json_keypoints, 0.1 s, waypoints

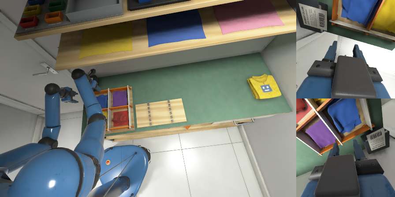R 608 -11 171, 6 0 -100, 31 95 1, 47. L 556 141 175, 17 1 -98, -98 -6 -17, 52. Base. Camera 114 -463 1044, 39 7 -92, -8 -99 -11
{"right": {"points": [601.3, -10.3, 290.4, 597.9, -42.7, 170.1, 618.8, 20.9, 171.1]}, "left": {"points": [534.9, 140.4, 292.9, 520.0, 139.1, 168.5, 591.3, 143.7, 181.0]}, "base": [0.0, 0.0, 0.000]}

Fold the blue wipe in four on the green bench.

{"right": {"points": [614.4, 10.4, 292.4, 615.8, -22.4, 172.2, 626.5, 43.7, 173.0]}, "left": {"points": [533.0, 157.9, 293.8, 518.7, 158.1, 169.5, 588.7, 159.7, 181.8]}, "base": [0.0, 0.6, 0.000]}
